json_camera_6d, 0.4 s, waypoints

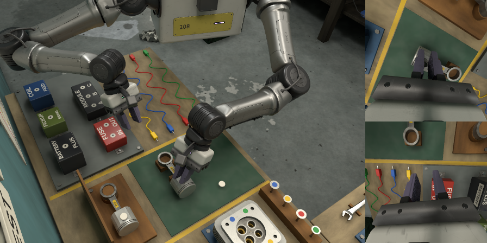R -149 -2 947, 28 84 47, -73 50 -47, 29. L -2 146 887, -36 85 38, -77 -50 39, 12. Base. Camera 852, 4 -66 -75
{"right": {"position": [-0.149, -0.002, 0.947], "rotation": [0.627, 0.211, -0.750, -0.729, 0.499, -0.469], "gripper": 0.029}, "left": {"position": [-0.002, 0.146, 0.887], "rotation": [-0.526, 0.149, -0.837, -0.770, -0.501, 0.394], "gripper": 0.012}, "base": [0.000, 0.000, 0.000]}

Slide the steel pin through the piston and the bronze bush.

{"right": {"position": [-0.149, -0.002, 0.947], "rotation": [0.628, 0.214, -0.748, -0.729, 0.498, -0.470], "gripper": 0.029}, "left": {"position": [-0.002, 0.152, 0.894], "rotation": [-0.530, 0.150, -0.834, -0.767, -0.505, 0.397], "gripper": 0.000}, "base": [0.001, 0.000, 0.000]}
